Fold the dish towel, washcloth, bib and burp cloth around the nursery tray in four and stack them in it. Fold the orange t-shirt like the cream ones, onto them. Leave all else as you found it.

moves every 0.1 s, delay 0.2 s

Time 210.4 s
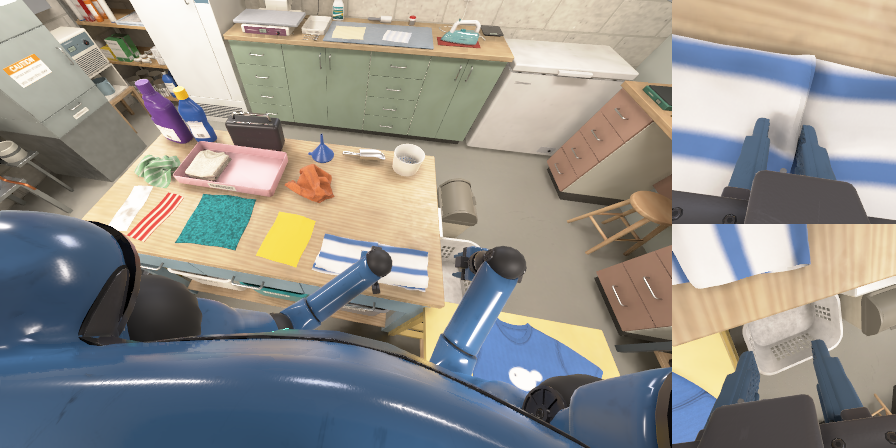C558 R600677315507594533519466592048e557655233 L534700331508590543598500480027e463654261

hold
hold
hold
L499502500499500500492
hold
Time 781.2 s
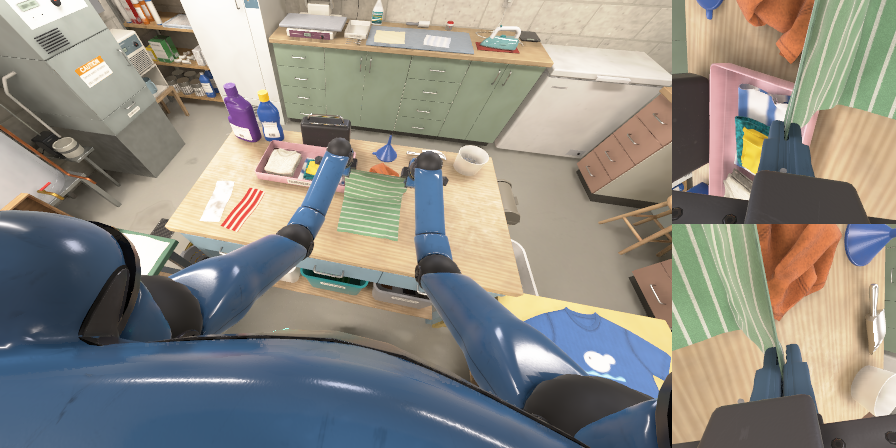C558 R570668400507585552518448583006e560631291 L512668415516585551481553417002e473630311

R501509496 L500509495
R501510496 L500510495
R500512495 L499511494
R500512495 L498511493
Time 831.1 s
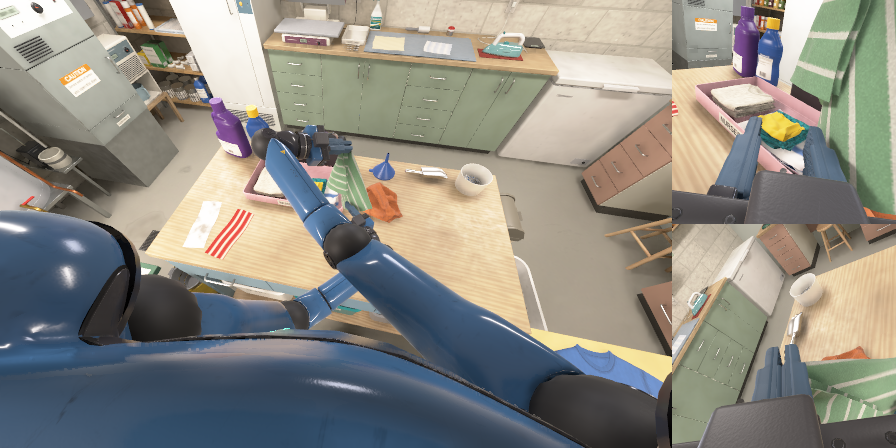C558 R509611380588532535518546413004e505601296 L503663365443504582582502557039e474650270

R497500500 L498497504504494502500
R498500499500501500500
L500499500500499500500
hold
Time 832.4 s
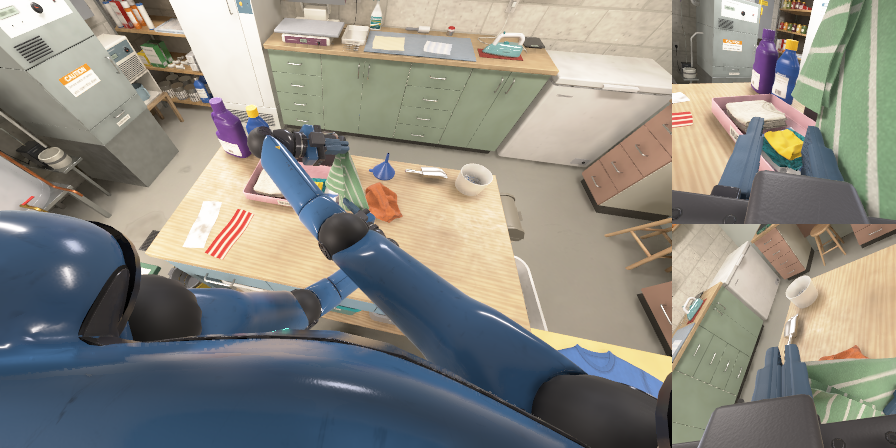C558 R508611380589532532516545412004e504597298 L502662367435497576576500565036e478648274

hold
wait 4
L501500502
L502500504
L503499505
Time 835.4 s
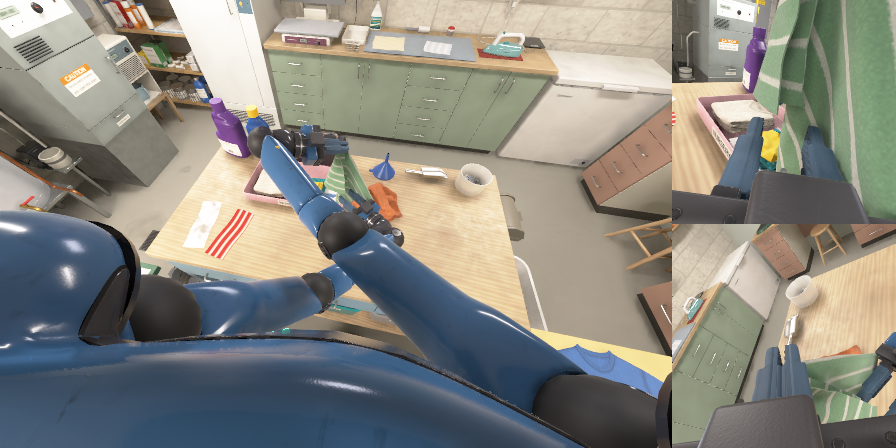C558 R507611380589532532516545412004e504596298 L507661377435497576576500565036e486642283

L499494499500500500511
L498493499
L498492499501500500504
L498492499
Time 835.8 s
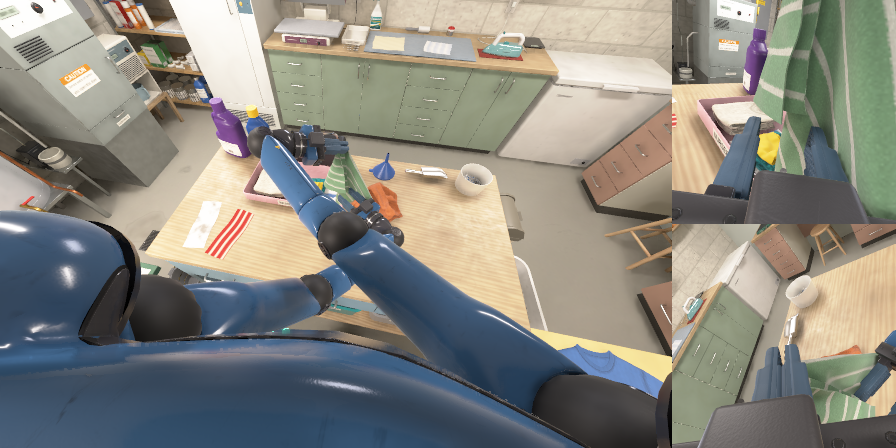C558 R507611380589532532516545412004e504596298 L507659377435498576576500565047e485643282

L498493500
L498493501
L498493501500500500504
L497493501
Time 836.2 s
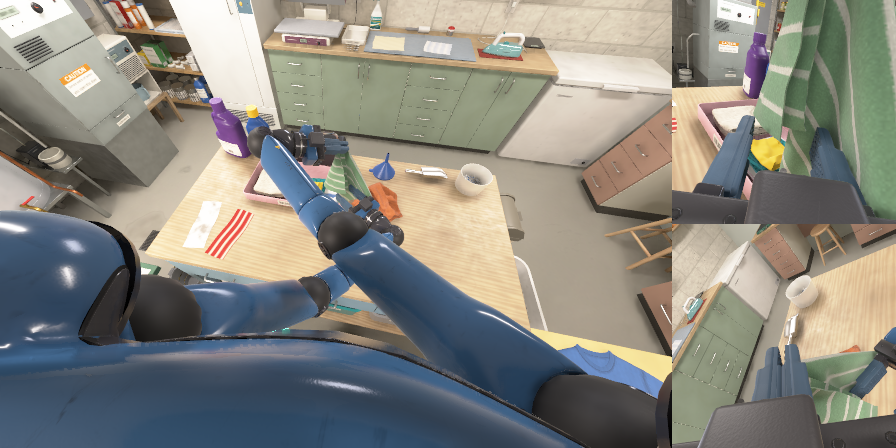C558 R507611380589532532516545412004e504596298 L506656377435497576576500565051e484644281

L497493501
L498493502
L498494502500500500503
L498495502
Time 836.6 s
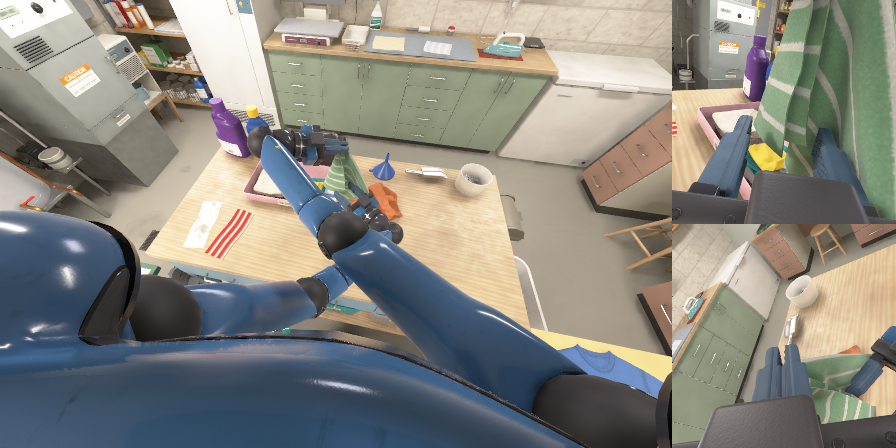C558 R507611380589532532516545412004e504596298 L505653378435497576576500565055e483644281

L498496501
hold
L499499500
hold
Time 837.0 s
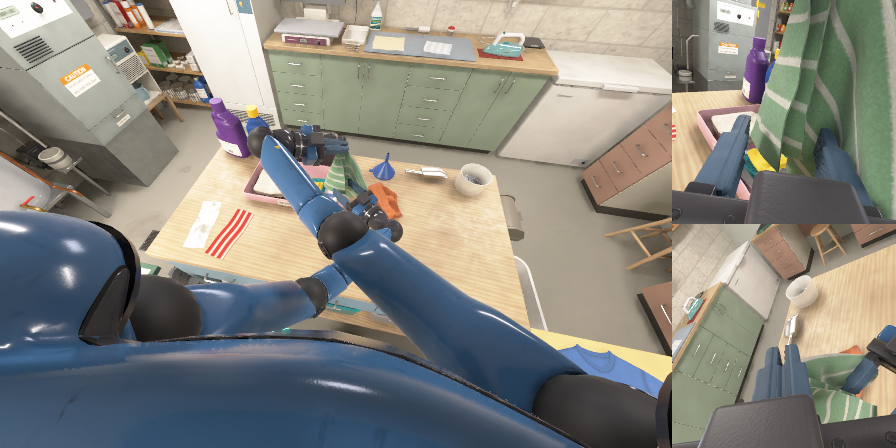C558 R507611380589532532516545412004e504596298 L504651378435497576576500565058e482644281

hold
hold
hold
hold
hold
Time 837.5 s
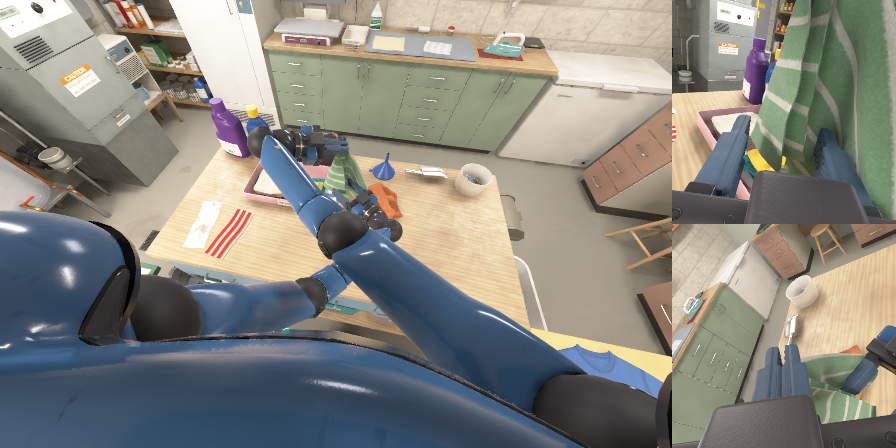C558 R507611380589532532516545412004e504596298 L504651378435497576576500565058e482644281

L499500502
L497500503500500500497
L496499504
L496499504500500500490
hold
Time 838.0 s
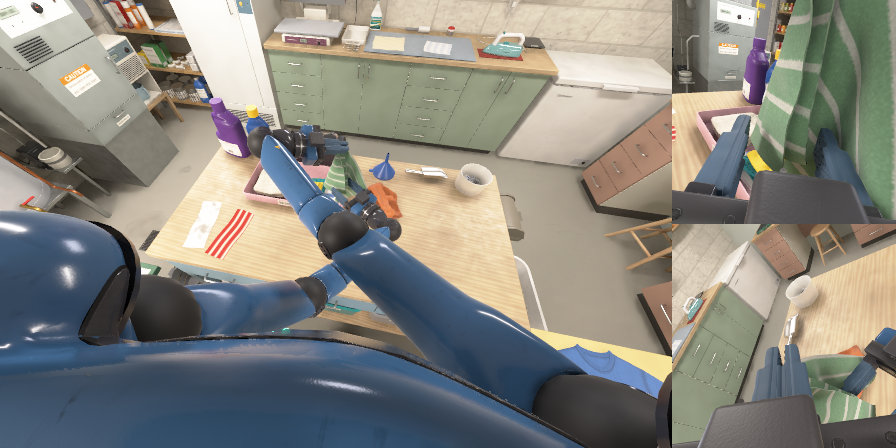C558 R507611380589532532516545412004e504596298 L502651380435497576576500565051e482644281

L499500500500500500492
L499500499
L499499498500500500491
L501499497
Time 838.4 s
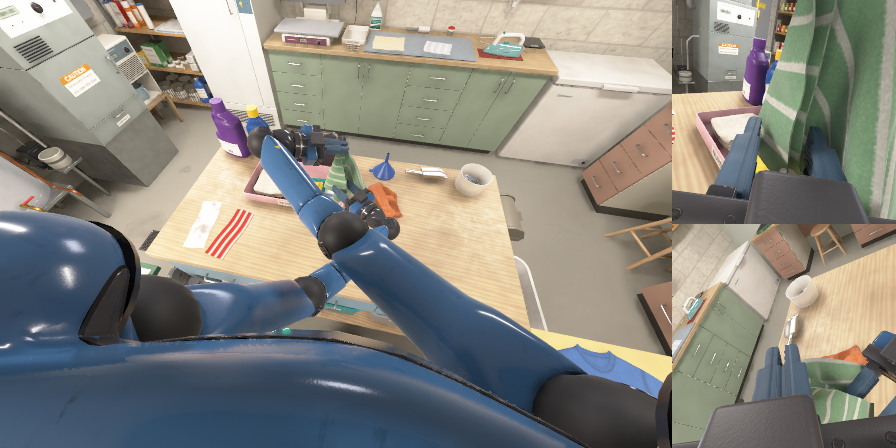C558 R507611380589532532516545412004e504596298 L502651380435497576576500565040e481644282

L502500497500500500493
L502500496
L502500496500500500493
L501500496
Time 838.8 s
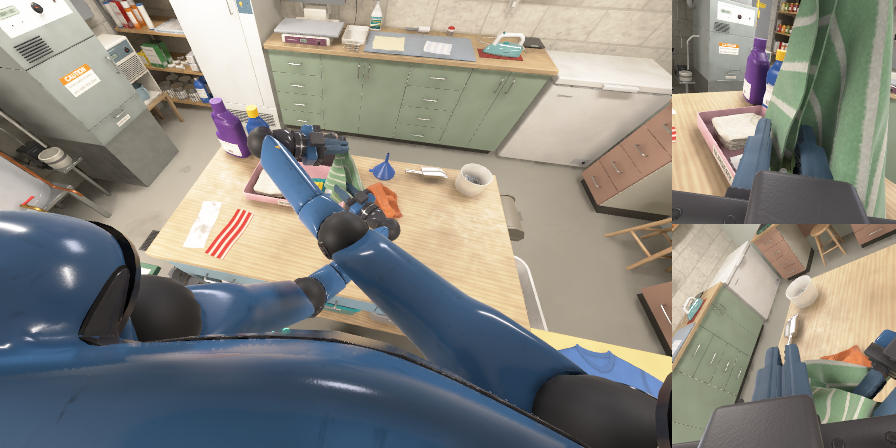C558 R507611380589532532516545412004e504596298 L502651379435497576576500565024e481645281

L501500496500500500495
L501500497
L500500497
hold
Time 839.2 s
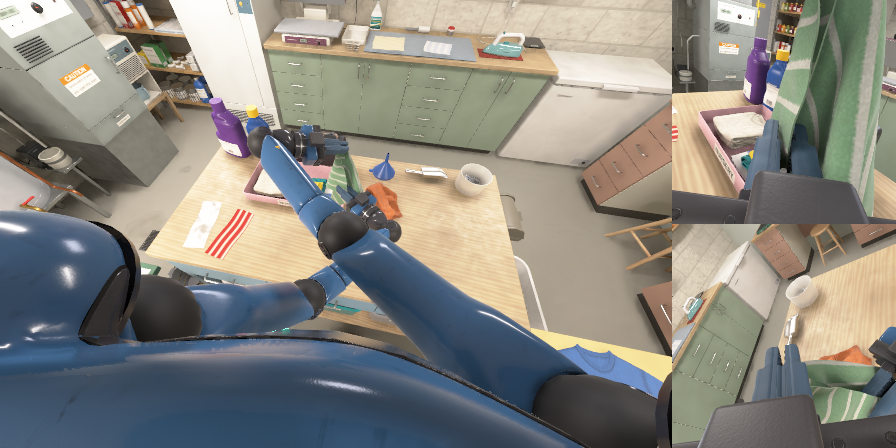C558 R507611380589532532516545412004e504596298 L503651377435497576576500565012e481645280

hold
hold
hold
hold
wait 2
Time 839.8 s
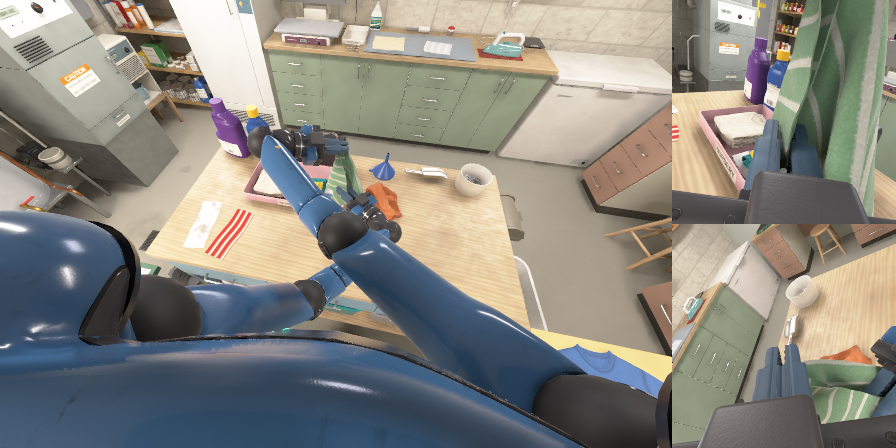C558 R507611380589532532516545412004e504596298 L503651377435497576576500565012e481645280

hold
hold
L500499500500500500494
L500499500500500500494
L500500500500500500494
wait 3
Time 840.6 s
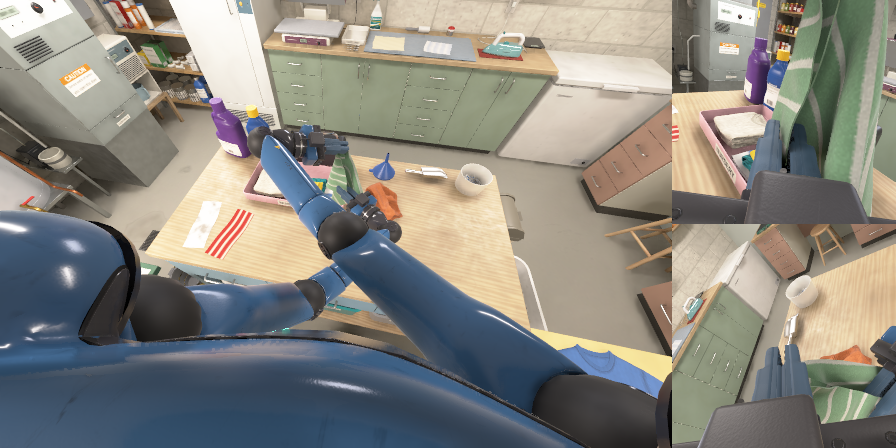C558 R507611380589532532516545412004e504596298 L503651377435497576576500565007e481645280

hold
hold
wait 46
R507496506502498502500 L502494506500502500500
R514493513504495503500 L503489513500505500500
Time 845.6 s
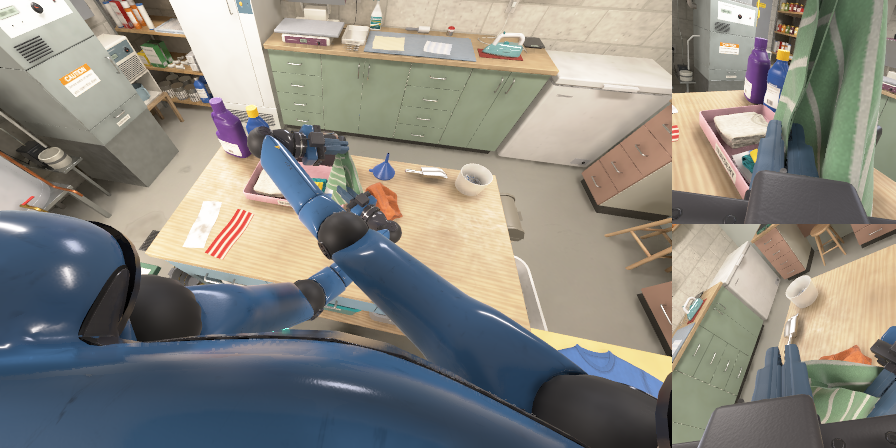C558 R507611380589532532516545412004e504596298 L503651377435497576576500565007e481645280

R518492515505494503500 L503487516499506500500
R518492516505494504500 L503487516499507500500
R519491516505494504500 L504486516500508500500
R518490515506493504500 L503486517500508500500
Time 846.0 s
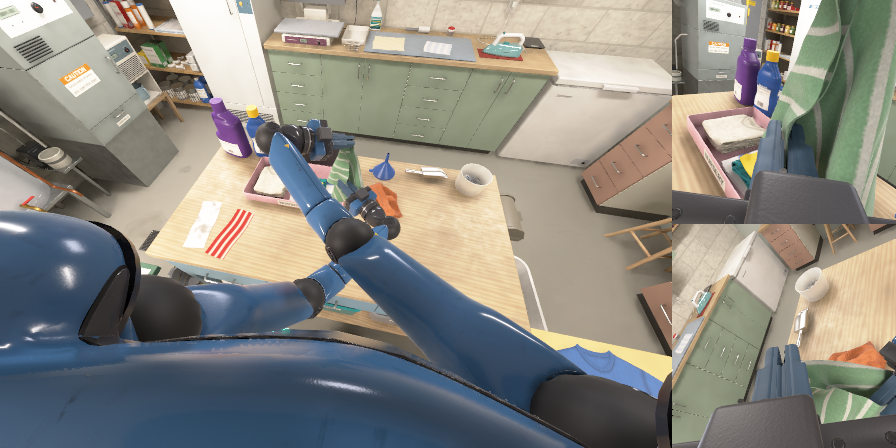C558 R513609386585534540520551416004e509604297 L504647383441498580580500559007e480645281

R518490515507492504500 L504486517499508499500
R518490515507492505500 L504486516499509499500
R519490514507492505500 L504486515500509500500
R518491513507491505500 L505487514500509500500
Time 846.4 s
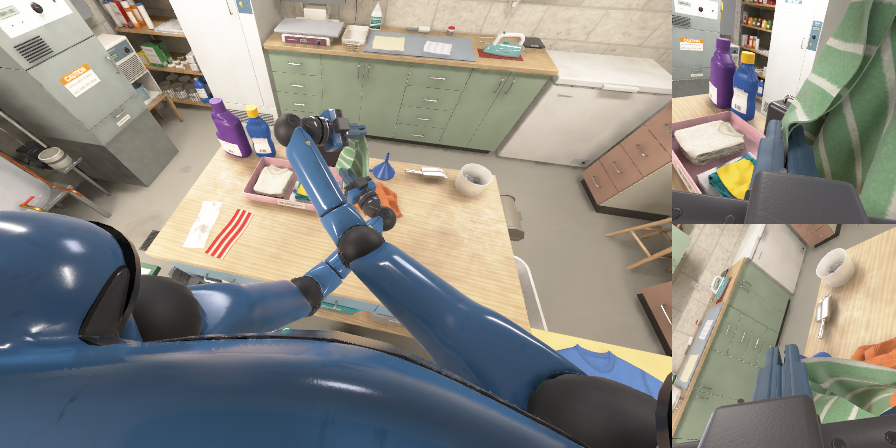C558 R522605393577535553525560424004e516611297 L506641391451500587587500549007e478645282

R516492511508490505500 L505489512499510500500
R513493509508490506500 L504490510499511500500
R510494506508490506500 L503493507499511499500
R508495504508491506500 L503496505499511499500
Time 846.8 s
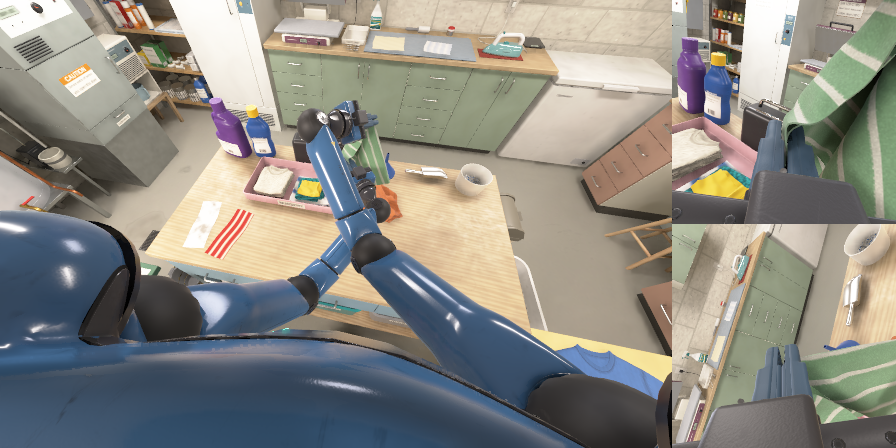C558 R529601398566534567529570435004e523618295 L507635397464501593593500536007e476646282

R505498500506491508500 L503498502496511500500
R503500497504491511500 L503501498493511500500
R501501493503490512500 L504503494492512500500
R499502489503490512500 L505505491492512500500
